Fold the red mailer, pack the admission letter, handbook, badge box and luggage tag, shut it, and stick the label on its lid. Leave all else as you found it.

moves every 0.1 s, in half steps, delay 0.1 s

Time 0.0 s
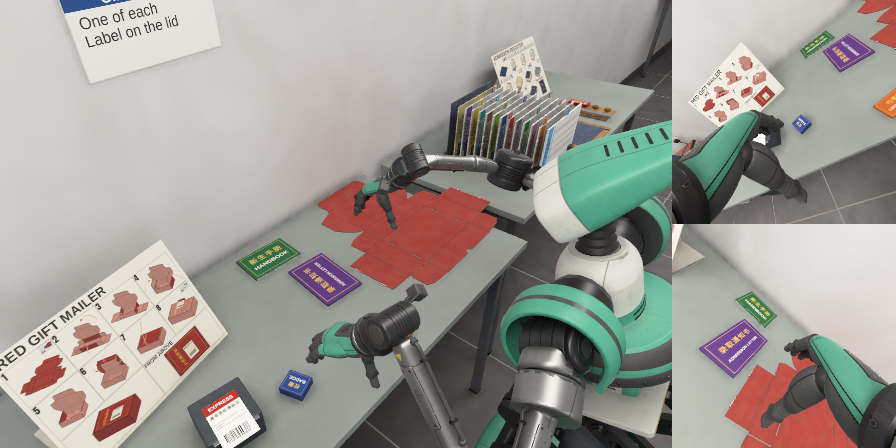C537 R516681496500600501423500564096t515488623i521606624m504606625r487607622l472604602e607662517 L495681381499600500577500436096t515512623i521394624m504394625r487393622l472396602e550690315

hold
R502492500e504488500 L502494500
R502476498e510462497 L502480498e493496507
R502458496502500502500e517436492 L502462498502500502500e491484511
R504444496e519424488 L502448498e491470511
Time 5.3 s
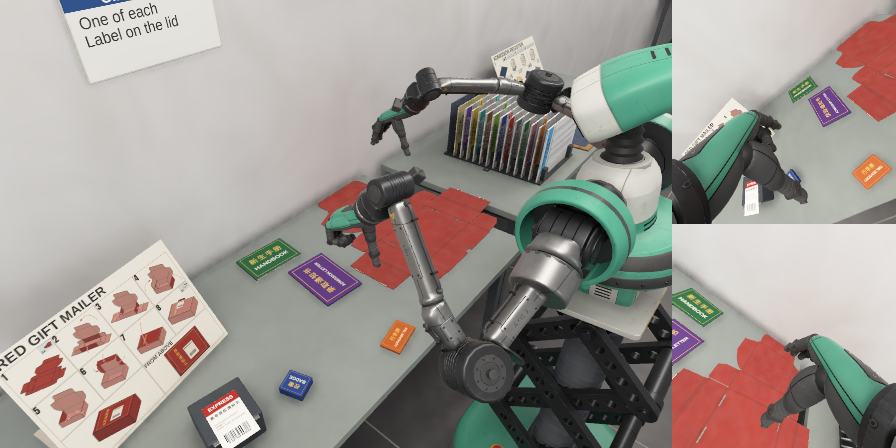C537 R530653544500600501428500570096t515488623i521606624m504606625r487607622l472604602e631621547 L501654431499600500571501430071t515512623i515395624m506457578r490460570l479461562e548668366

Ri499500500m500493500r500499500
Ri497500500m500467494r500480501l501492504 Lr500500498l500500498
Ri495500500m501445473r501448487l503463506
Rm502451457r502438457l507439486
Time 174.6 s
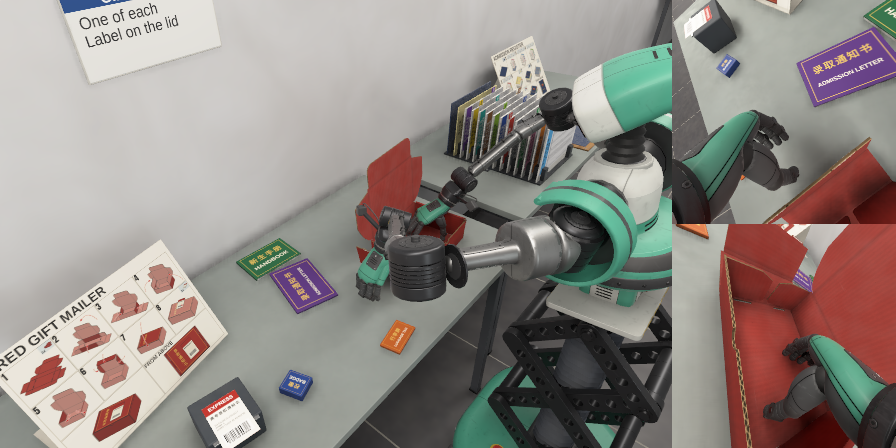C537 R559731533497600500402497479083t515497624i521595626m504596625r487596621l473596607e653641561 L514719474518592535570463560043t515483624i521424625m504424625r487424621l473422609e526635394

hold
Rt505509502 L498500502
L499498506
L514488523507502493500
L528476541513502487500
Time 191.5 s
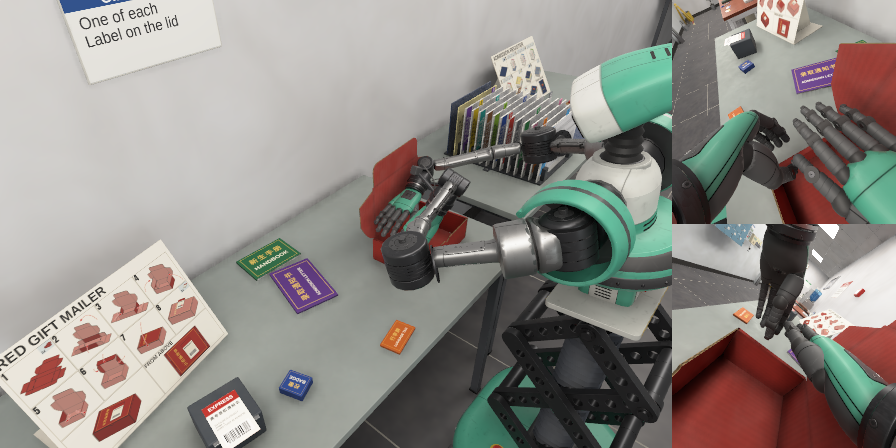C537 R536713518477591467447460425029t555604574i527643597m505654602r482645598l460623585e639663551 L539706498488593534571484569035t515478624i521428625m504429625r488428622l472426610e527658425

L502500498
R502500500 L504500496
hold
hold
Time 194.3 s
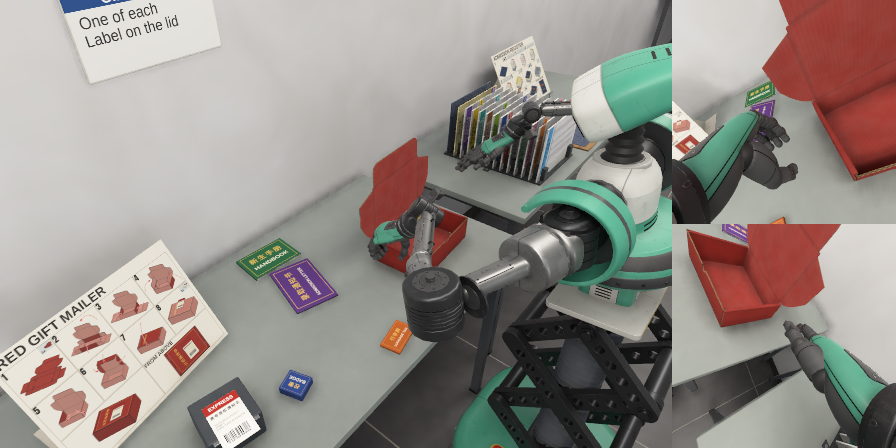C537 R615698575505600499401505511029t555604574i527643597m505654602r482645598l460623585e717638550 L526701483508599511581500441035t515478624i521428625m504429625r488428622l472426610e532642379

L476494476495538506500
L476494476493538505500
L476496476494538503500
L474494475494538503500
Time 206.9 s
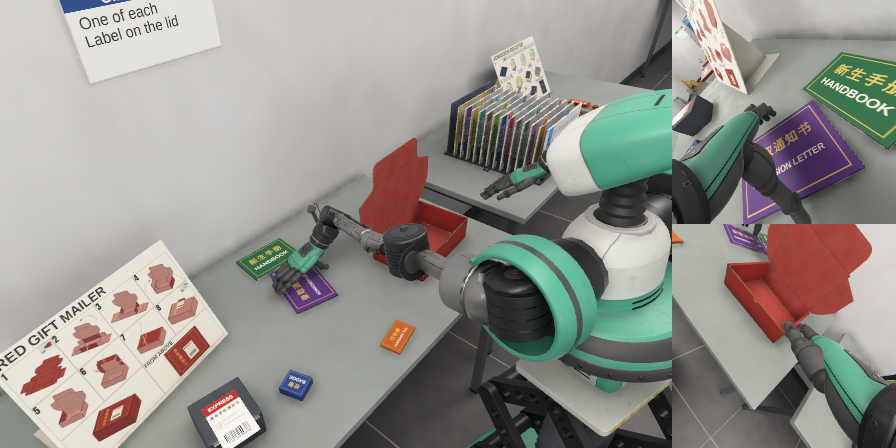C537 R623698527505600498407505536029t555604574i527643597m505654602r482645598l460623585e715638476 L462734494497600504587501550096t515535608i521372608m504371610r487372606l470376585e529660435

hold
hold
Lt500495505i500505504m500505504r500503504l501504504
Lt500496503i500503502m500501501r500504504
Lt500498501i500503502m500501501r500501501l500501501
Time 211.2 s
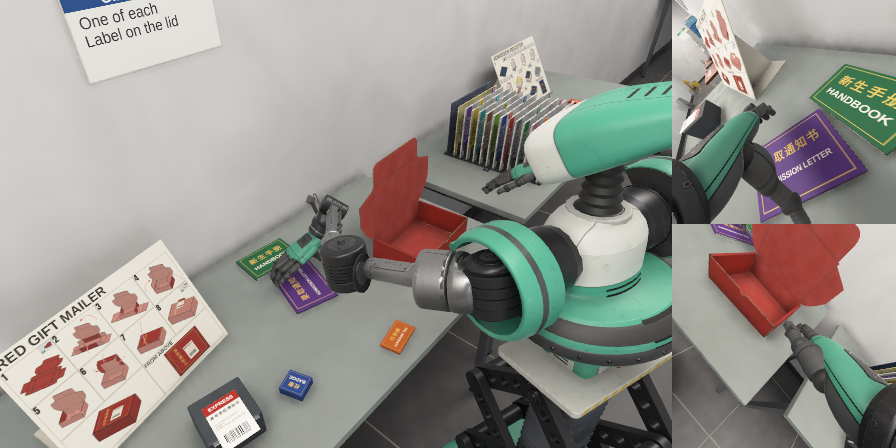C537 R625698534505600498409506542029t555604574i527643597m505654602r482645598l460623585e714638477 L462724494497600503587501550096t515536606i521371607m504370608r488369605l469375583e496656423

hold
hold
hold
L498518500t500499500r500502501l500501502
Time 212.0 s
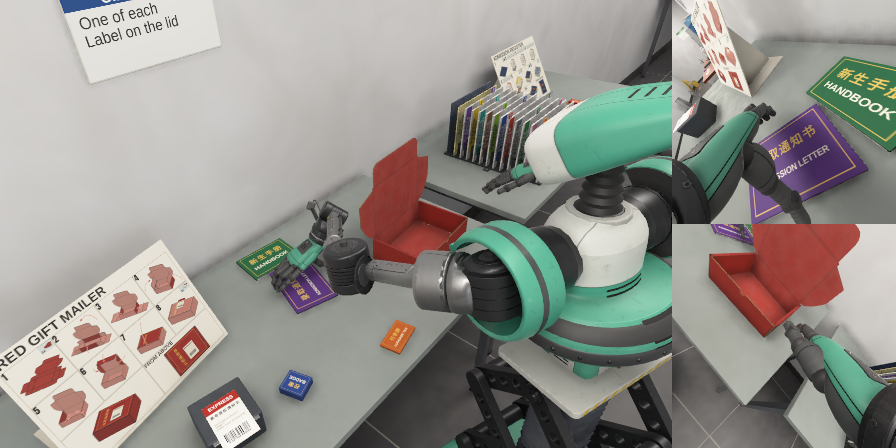C537 R626698534505600498409506542029t555604574i527643597m505654602r482645598l460623585e714638478 L462730494497600503587501550096t515534608i521372608m504371609r488371606l469376585e497659424

L500524500t500501500i500500501m500500501
L500514500t500500501i500499500m500501501
Lt500503498m500499500
L500500500m500500499
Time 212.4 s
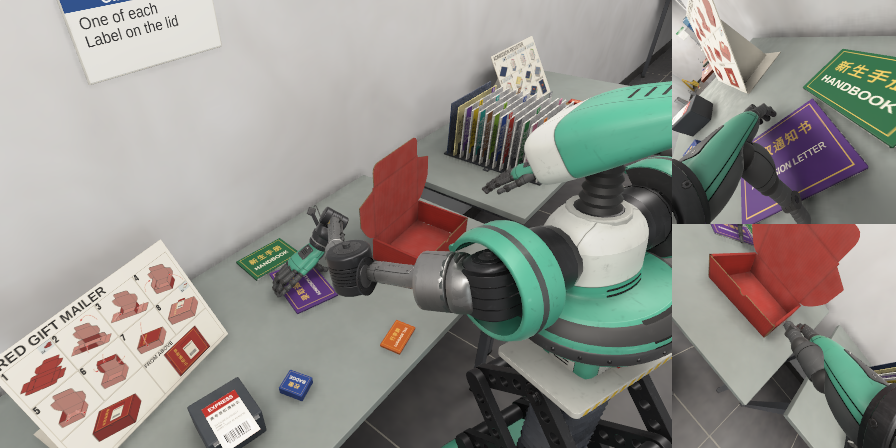C537 R626698534505600498409506542029t555604574i527643597m505654602r482645598l460623585e714638478 L462734494497600503587501550096t515533610i521372609m504372610r488371606l469376585e499661425

Lt500498502i500503503m500503503r500502502l501503503
Lt500497502i500501501m500501501r500505505l502504504
Lt500494504i500503501m500502501r500504504
Lt500498502i500501501
Lt500497501i500503502m500502501
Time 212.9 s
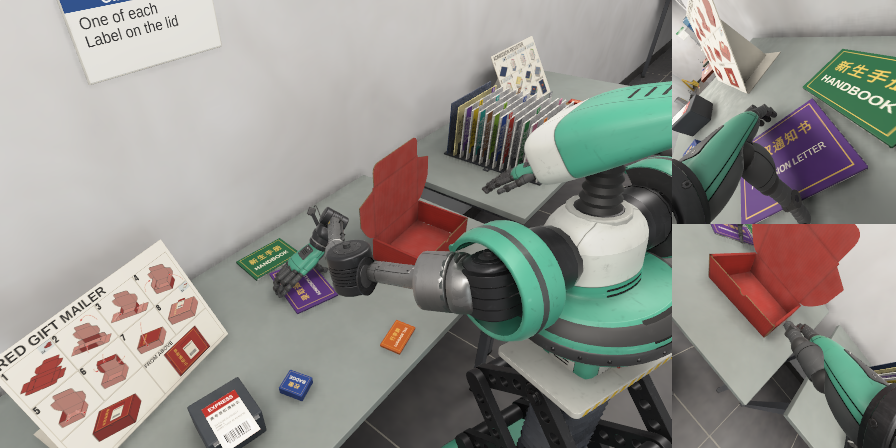C537 R626698534505600498409506542029t555604574i527643597m505654602r482645598l460623585e714638478 L462734494497600503587501550096t515531611i521374610m504373611r488375610l471380589e499661425

Lt500493504i500505504m500503502
Lt500502499i500501501m500501501l500499500
Lt500502499
Lt500497502i500503501m500501501
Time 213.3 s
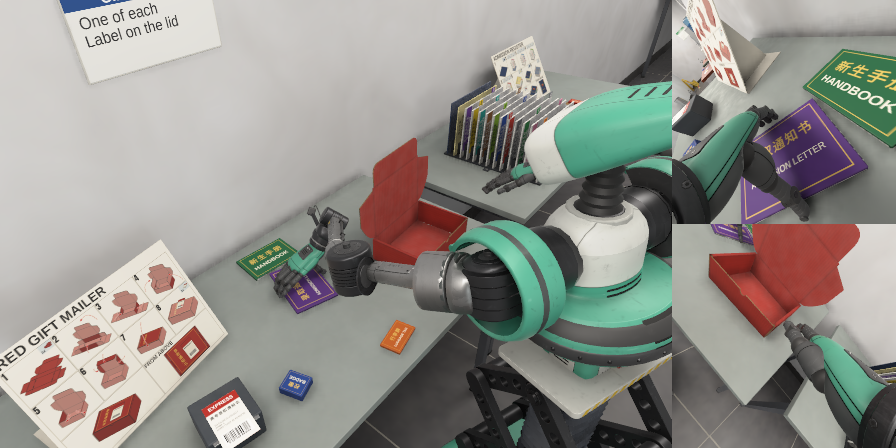C537 R626698534505600498409506542029t555604574i527643597m505654602r482645598l460623585e714638478 L462734494497600503587501550096t515526614i521378613m504376613r488375610l471380589e499661425

L500506500t500501499i500501500m500499500
L500514500t500498501i500502501m500501500
L500520500t500495503i500503502m500502501
L500522500t500494504m500502501r500503502l501503503
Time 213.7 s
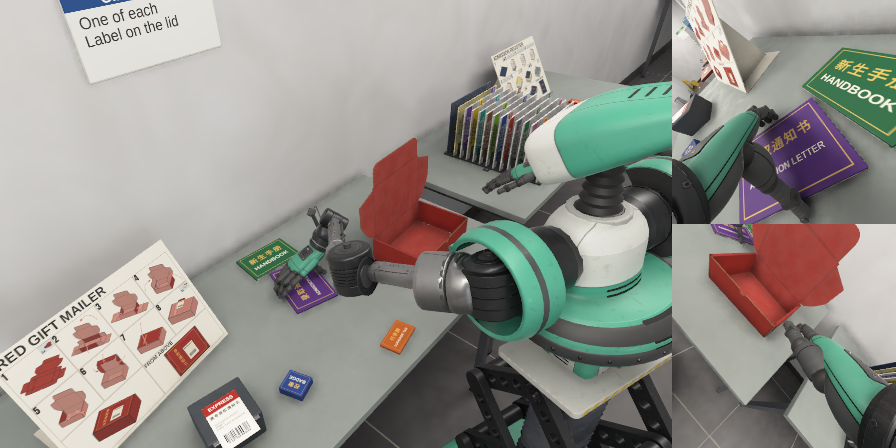C537 R626698534505600498409506542029t555604574i527643597m505654602r482645598l460623585e714638478 L462735494497600503587501550096t515528613i521379613m504376613r488375610l471379589e499661425

L500522498t501498501i500500501m499500500r500506504l501505505
L500526498t501500500i500496498m500501502r500502501l500501501
Lt500499501i500498499m500499500
L502526498t500493504i500502501m500501501l500499499
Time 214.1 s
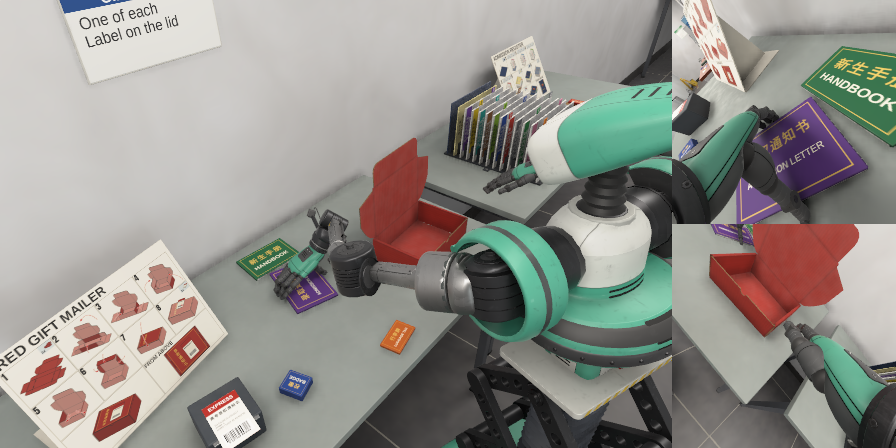C537 R626698534505600498409505542029t555604574i527643597m505654602r482645598l460623585e714638478 L461736494497600504587501550096t515529613i521380615m504376613r488380613l472383592e500662426

Lt501487507i500506503m500503502
Lt501486507i500507503
Lt501486507m500505503
hold
Lr500504503l500503503
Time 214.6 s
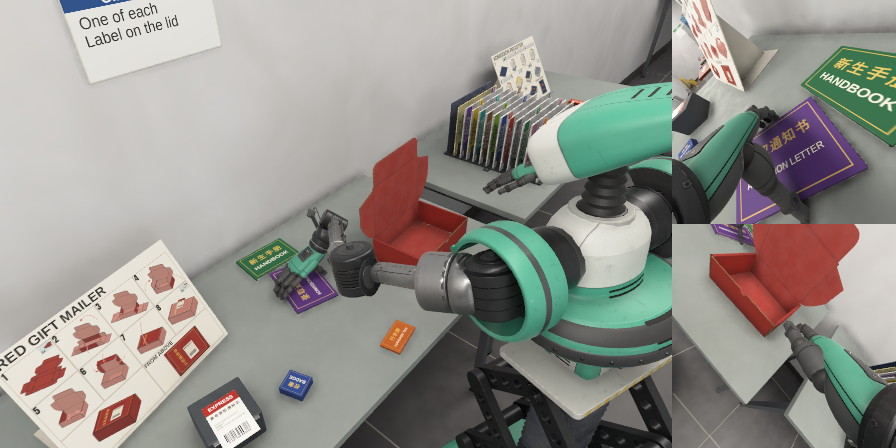C537 R626698533505600498409505542029t555604574i527643597m505654602r482645598l460623585e714638478 L462736494497600505587500550096t515529613i521381615m504375612r488378612l472382591e500662425

hold
hold
hold
hold
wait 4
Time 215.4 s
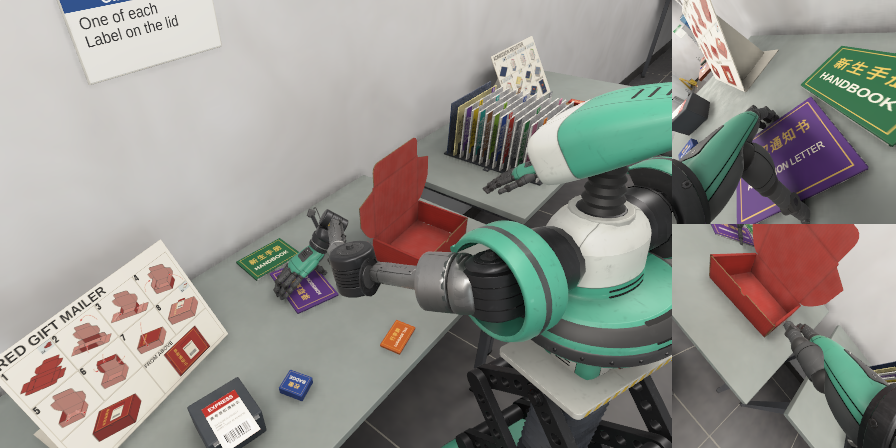C537 R626698533505600498409505542029t555604574i527643597m505654602r482645598l460623585e714638478 L462736494497600505587500550096t515528614i521382615m504375612r488379613l472385594e500662425

hold
L500524498
L500516498
L500508498
L500502498
L498498498t500487506i500505502m500504502l500501501
L498494498t500487506i500505503r500501501
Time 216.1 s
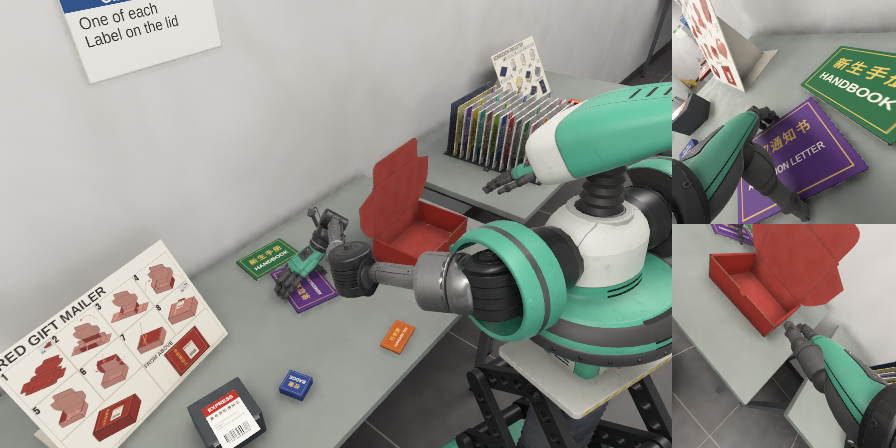C537 R626698534505600498409505542029t555604574i527643597m505654602r482645598l460623585e714639478 L462735494498600504587500549096t515527615i521382616m504378614r488381614l472385594e499662425

L498494498500498502500m500502501r500502501
L500494498i499507504m500502502l500501501
L500492498t501489504i499509504m500503502r500504501l500502501
L500490500i500510505l500502502
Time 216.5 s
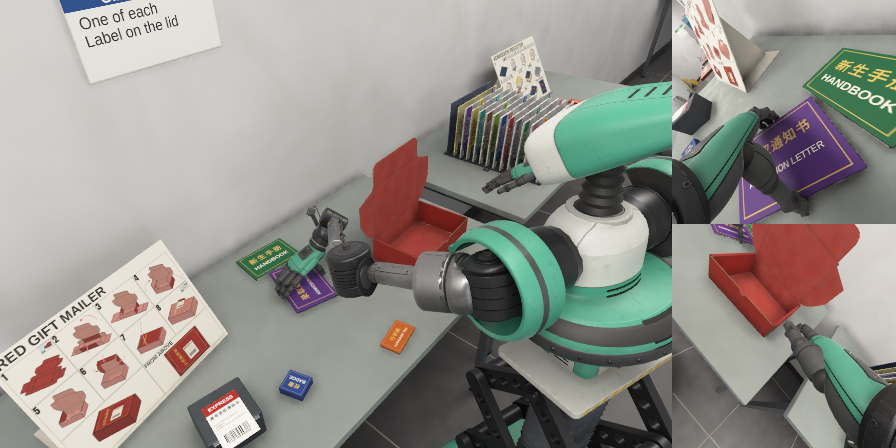C537 R625698534505600498409506542029t555604574i527643597m505654602r482645598l460623585e714638478 L462734494497600504586501550096t515523617i521381616m504380616r488381614l472386595e499661425

L500488500t500489504i500511504m500503501r500503501
L502488500i500510504r500502501l500501501
L500484500t499488505
L500478500
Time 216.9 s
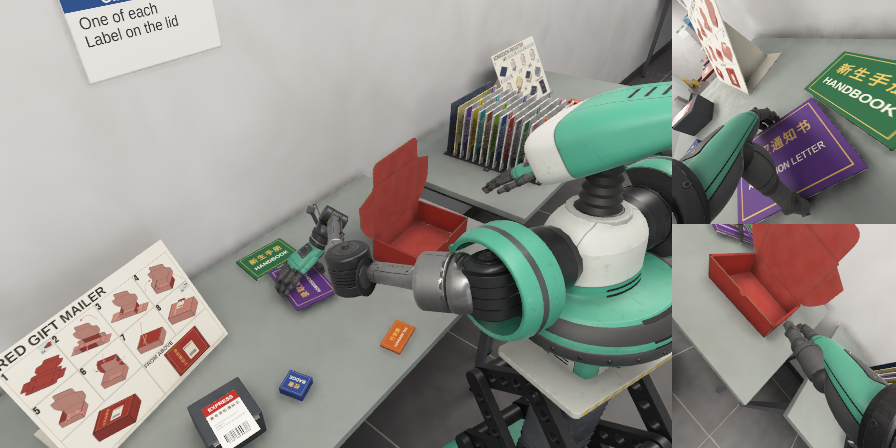C537 R626698534505600498409506542029t555604574i527643597m505654602r482645598l460623585e714638478 L462732494497600504586501550096t516523616i521383617m504382617r488382615l472388597e498660424

L500470500e492482497
L500464500e490478497
L500462498
L500476498
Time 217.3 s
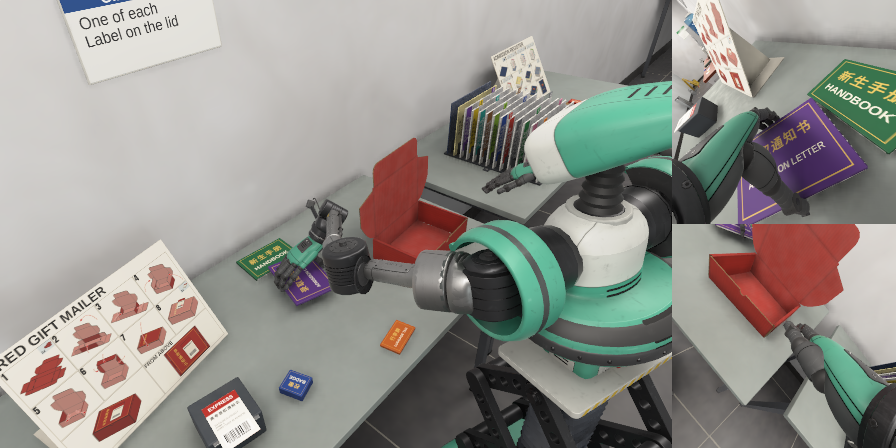C537 R625698534505600498409505542029t555604574i527643597m505654602r482645598l460623585e714638478 L462727494496600504587501550096t515523617i521382617m504382617r488382615l472389597e497657423

L500490500t499489504r500503501
L500498500
hold
L505498494
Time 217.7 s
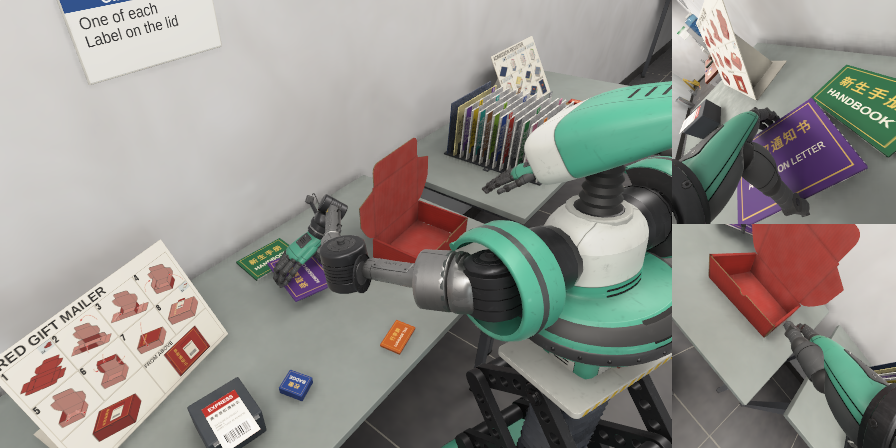C537 R625698534505600498409506542029t555604574i527643597m505654602r482645598l460623585e714638478 L462724494497600504587501550096t515523617i521382617m504382617r488382615l472389597e496656423

L524490462
L547482428
L559476407
L562476403498502498500e464486414
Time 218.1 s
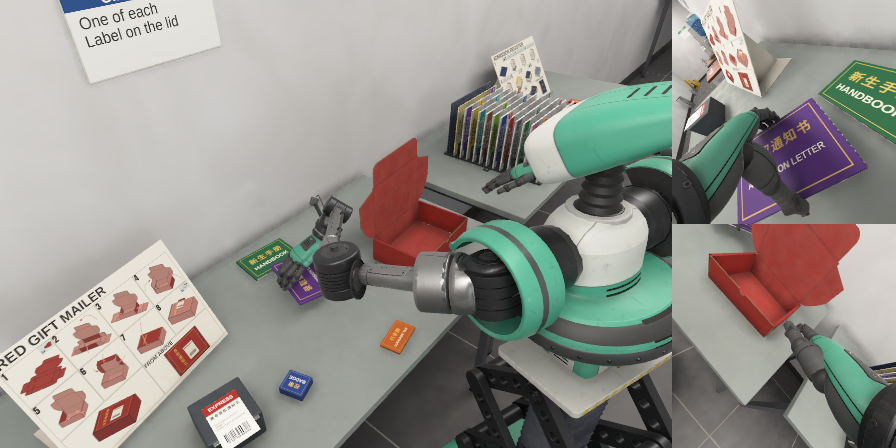C537 R625698534505600498409506542029t555604574i527643597m505654602r482645598l460623585e714638478 L466722487496600504587501550096t515523617i521382617m504382617r487382615l472389597e491656415

L561476405t499490504r501503502e472482419
L561476405e477484423
L563476406498500498500e483486426
L565478410498502498500t500491503r500506502e488488433
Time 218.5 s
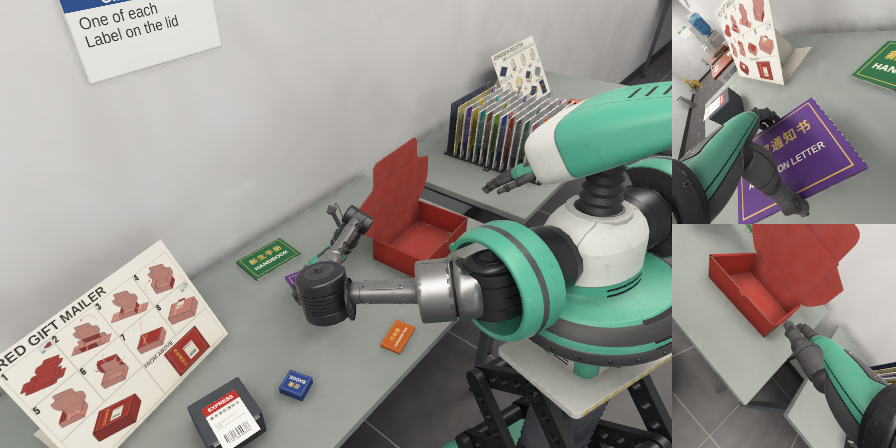C537 R626698534505600498409506542029t555604574i527643597m505654602r482645598l460623585e714638478 L479716468496600504587501549096t515523617i521382617m504382617r488382615l472389597e485653398

L578474437498510498500e496492461
L594474467498518498500e501498494
L605474498498524500500e503496532
L609476519498528500500e504482563
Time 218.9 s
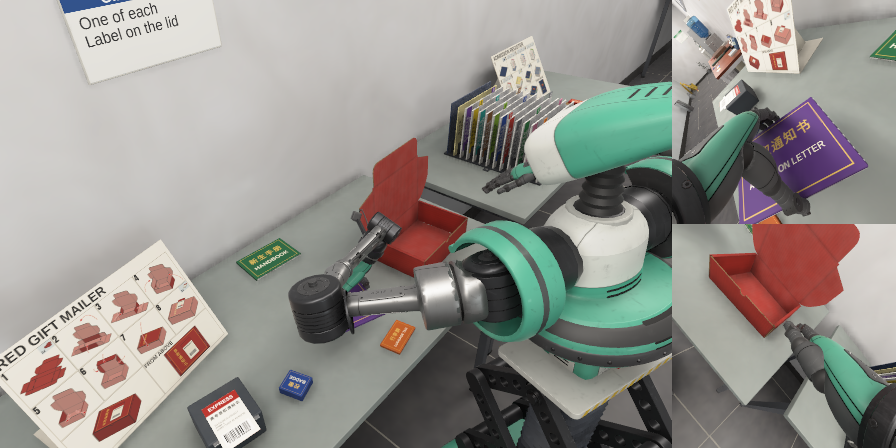C537 R625698534505600498409506542029t555604574i527643597m505654602r482645598l460623585e714638478 L494711455497600505590501543096t516523617i521382617m504382617r488383615l472389597e484651389

L610476529498530500500t497492503i500510504r500504502e506468581
L608476529498530500500e513460590
L606476528500530500500e523464593
L603478532500532498500r501506503e531464591
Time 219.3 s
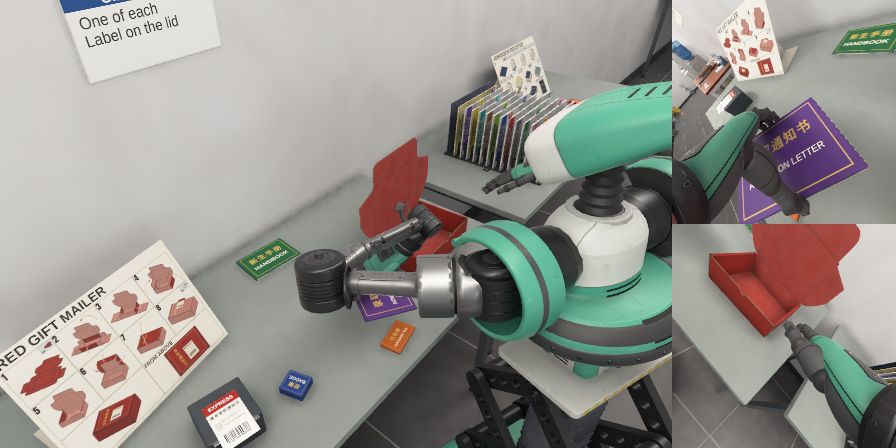C537 R626698534505600498409506542029t555604574i527643597m505654602r482645598l460623585e714638478 L517707460497600505597502524096t515523617i521382617m504382617r487383615l472389597e486646404

L592482551498534498500e539466590
L575486574498536498500e544474583
L557492592500536500500r500508503e543484571
L544496603500536500500e539490558
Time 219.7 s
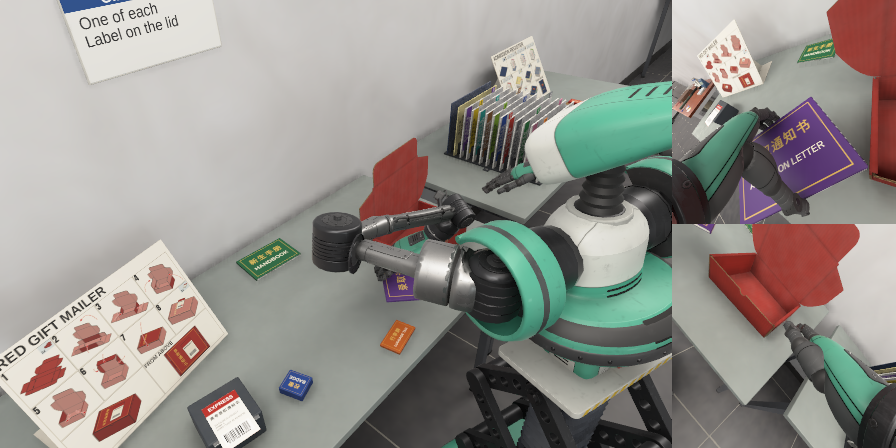C537 R626698534505600498409505542029t555604574i527643597m505654602r482645598l460623585e714638478 L535703470499600504600501501096t515523617i521382617m504382617r488383616l472389597e493639423

L536496608500538498500e539490550
L534498608500538498500e540492546
L534496608502538500500e538492542
L536498608502536500500e542496542
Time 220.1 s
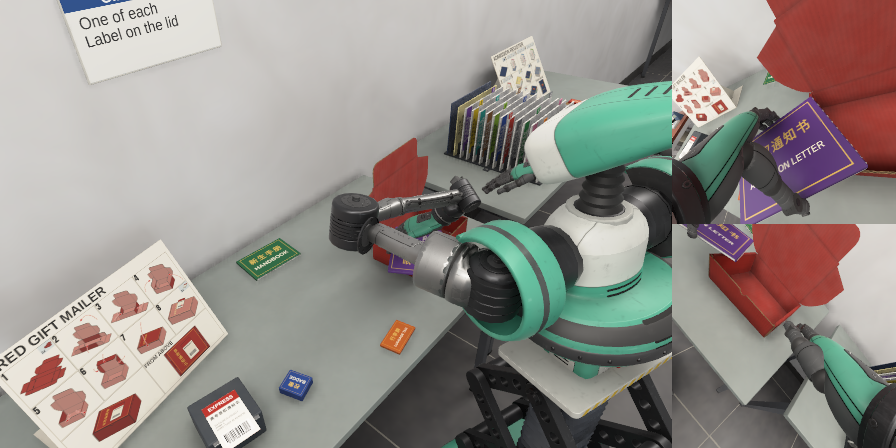C537 R625698534505600498409506542029t555604574i527643597m505654602r482645598l460623585e714638478 L544703491500600504597501474096t516523617i521382617m504382617r487383616l472389597e502637434

L536496608502536498500e543498538
L536498608502538498500e545500536
L532502608502538500500e547504535
L526512601502534500500e547510533
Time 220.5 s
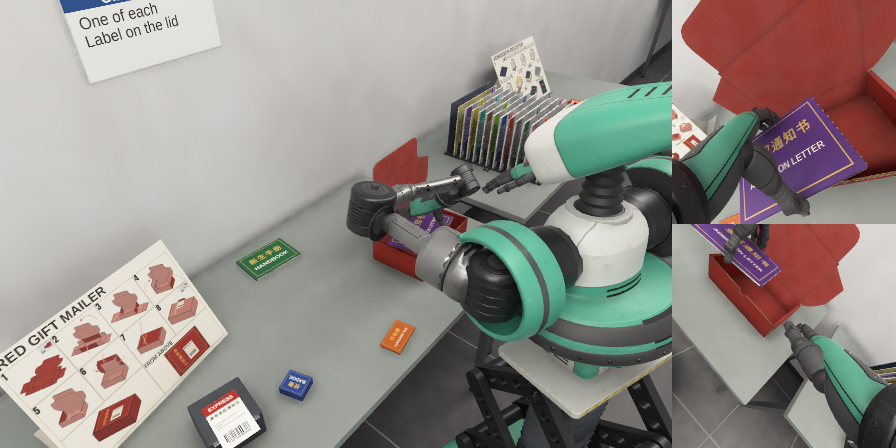C537 R626698534505600498409505542029t555604574i527643597m505654602r482645598l460623585e714638478 L552703513502600503587500450096t516523617i521382617m504382617r487383616l472389597e511637443

L511536575504522500500
L496562546504512500500
L490576519
L491574505
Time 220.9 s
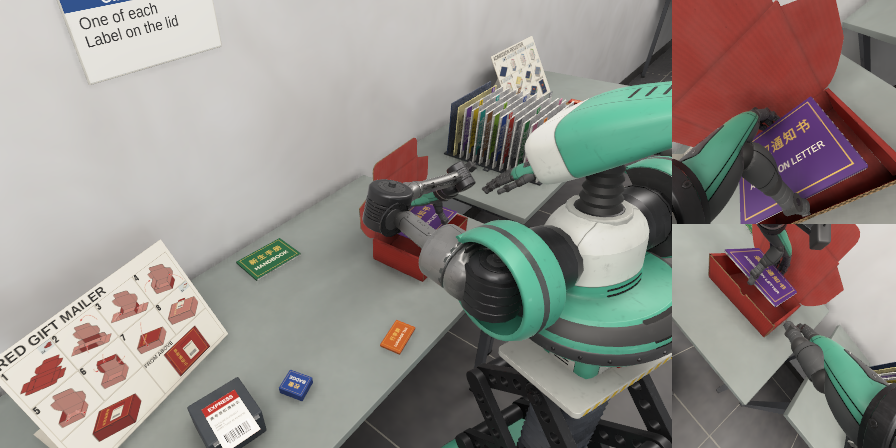C537 R626698534505600498409506542029t555604574i527643597m505654602r482645598l460623585e714638478 L555710529502600503577501436096t516523617i521382617m504382617r487383616l472389597e519641448

L496572500e510534501
L498568500t497492503i500511505r501507503e514530503
L498556500
L498542500
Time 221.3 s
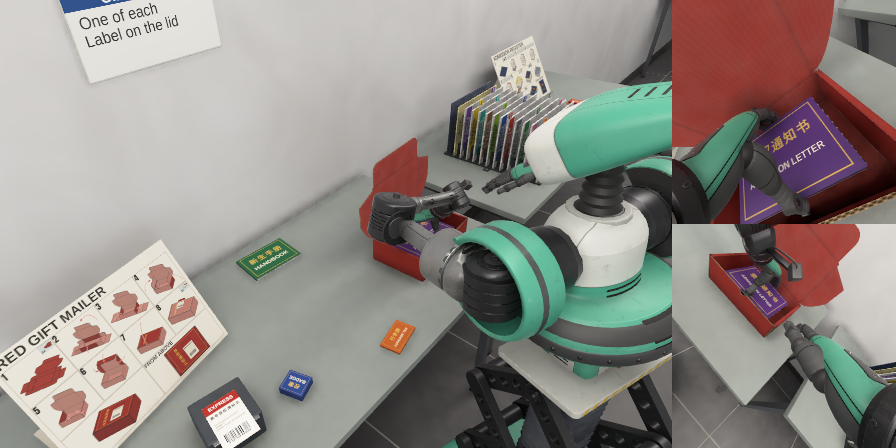C537 R626698534505600498409506542029t555604574i527643597m505654602r482645598l460623585e714638478 L554725530502600504577501436096t515523617i521382617m504382617r488383616l472389597e522648449

L500530500
L500522498
L500512498
Lt498494503i500508503r500506502
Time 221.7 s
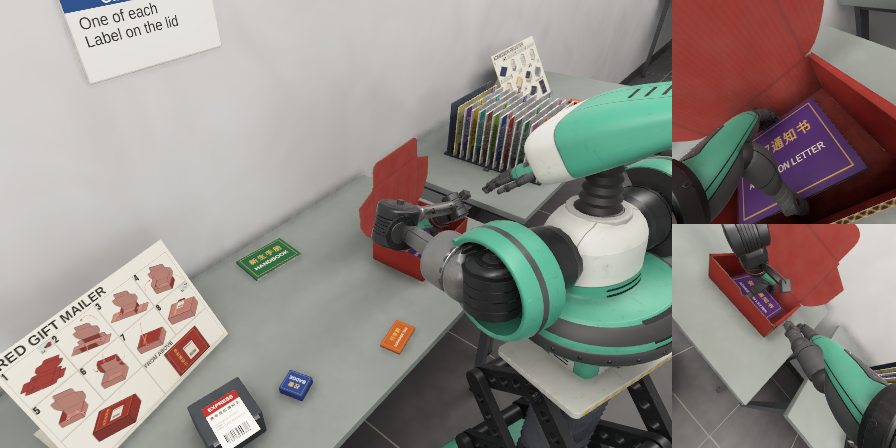C537 R626698534505600498409506542029t555604574i527643597m505654602r482645598l460623585e714638478 L554732530502600504577501436096t515523617i521383617m504382617r488383616l472389597e524653449

L498500500t500498501i500503501m500501500r500502501
Lt499500500i500499500m500499500r500499500l500499500
Lt502501499i500498499m500498499r500498499l500498499
Lt500502499i500498499m500497498r500498498l500498498
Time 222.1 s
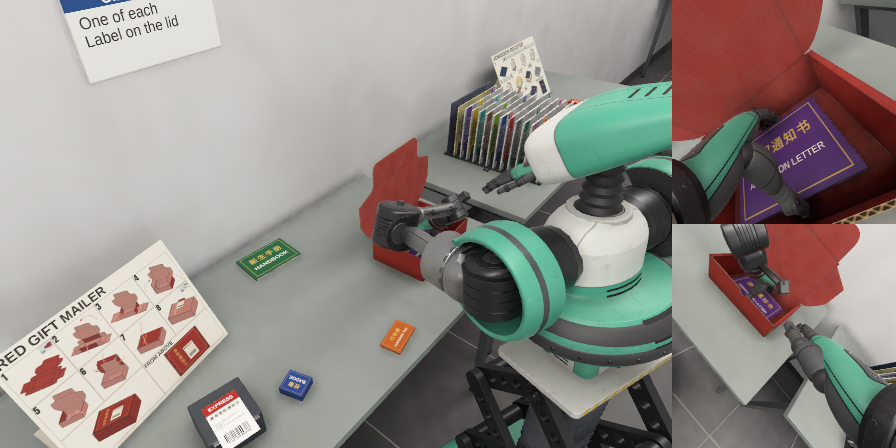C537 R626698534505600498409506542029t555604574i527643597m505654602r482645598l460623585e714638478 L554733530502600504577501436096t515524617i521382617m504382617r488382616l472388597e524653449

Lt501503498i500498498m500497497r500498498l500497497
Lt497503497i500497497m500495496r500497497l500496497
Lt498502498l500498499
Lm500496497r500498499
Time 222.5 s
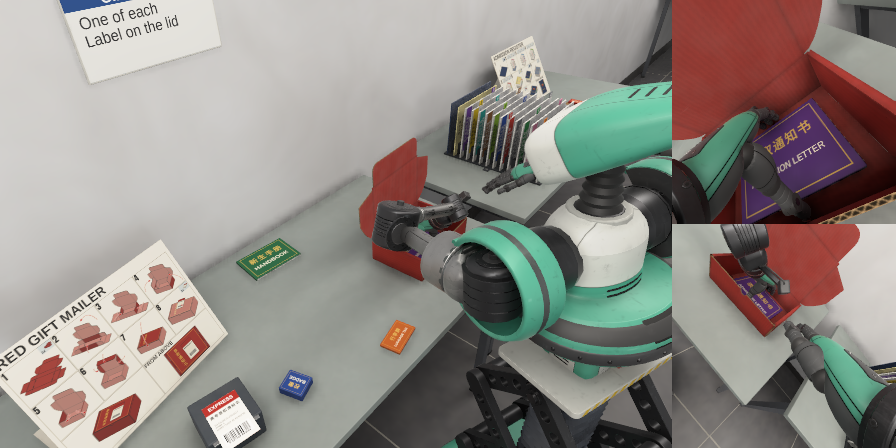C537 R626698534505600498409506542029t555604574i527643597m505654602r482645598l460623585e714638478 L554733530502600504577501436096t515528614i521379615m504379614r488380614l472385594e524653449

Lt501502499l500499500
L500496500t501502498m500496498l500499499
L500486500t501503498
L500472500m500496498
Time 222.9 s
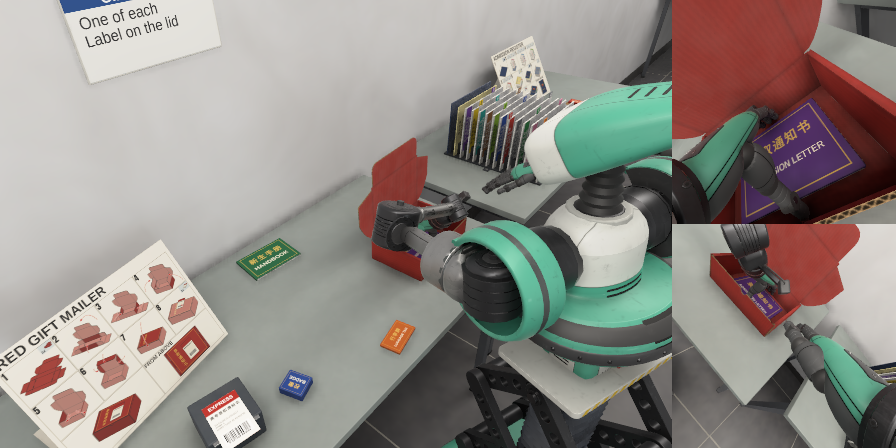C537 R626698534505600498409506542029t555604574i527643597m505654602r482645598l460623585e714638478 L554733530502600504577501436096t514527615i521378613m504378613r487378613l472384593e524653449

L502444500t501504498m500496499r500498498l499496497
L502418498t500501500i500502501m500499500e482454498
L500404498t500496502i500504502m500500501r500499498e480446496
L502402496t500495503m500501501e484448496
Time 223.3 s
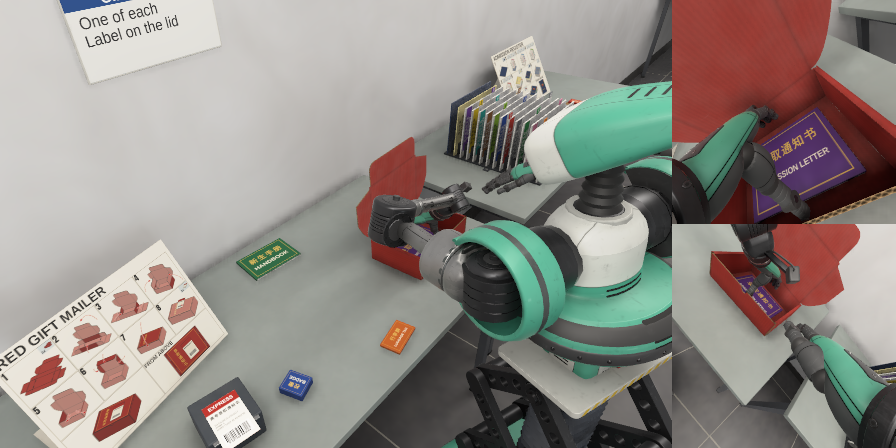C537 R626698534505600498409506542029t555604574i527643597m505654602r482645598l460623585e714638478 L554720530502600505577502436096t515527615i521379614m504375612r487376611l471382591e520645448

L517408486t500503498i500497499m500501502e488454497
L528420477i500496498e490460495
L524452480e496476498
L511480491
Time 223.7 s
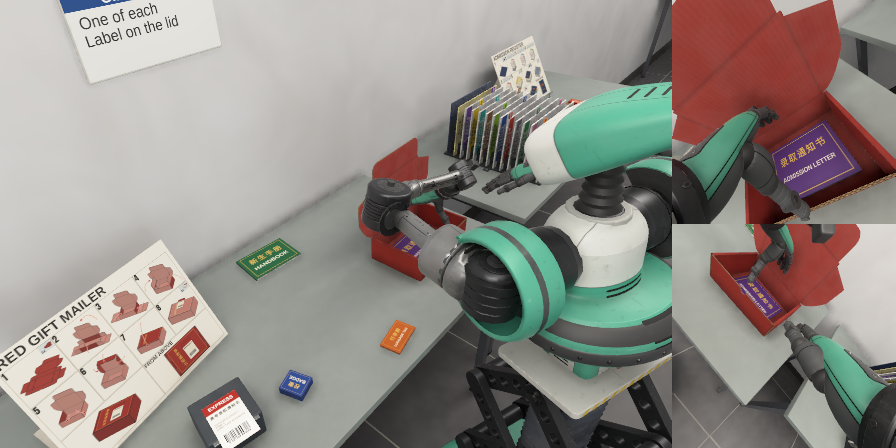C537 R626698534505600498409506542029t555604574i527643597m505654602r482645598l460623585e714639478 L557704527502600505577502436096t515528614i521378614m504376614r487376610l471382591e518638448

Ll500499499
hold
B500501499
B501506489
